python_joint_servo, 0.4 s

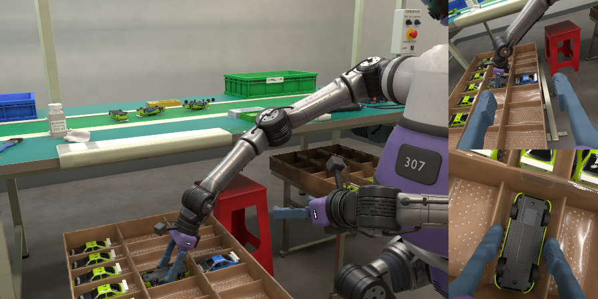R joints 65 22 -101 36 -103 34 29, 702 -311 473, 47 -1 -88, -4 -100 0, 56. L joints 71 37 -90 96 137 -26 110, 501 -13 731, 9 -93 -35, -100 -9 0, 78. Torso joints 19. Camera 963 601 1074, -42 -87 -27, -90 44 -2
right.servo_j([1.133, 0.379, -1.757, 0.625, -1.796, 0.585, 0.498])
right.gripper.move(0.056)
left.servo_j([1.234, 0.650, -1.573, 1.672, 2.384, -0.454, 1.922])
left.gripper.move(0.078)
torso.move(0.019)

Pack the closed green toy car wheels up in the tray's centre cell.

right.servo_j([1.158, 0.411, -1.773, 0.695, -1.828, 0.602, 0.555])
left.servo_j([1.234, 0.651, -1.573, 1.674, 2.383, -0.453, 1.923])
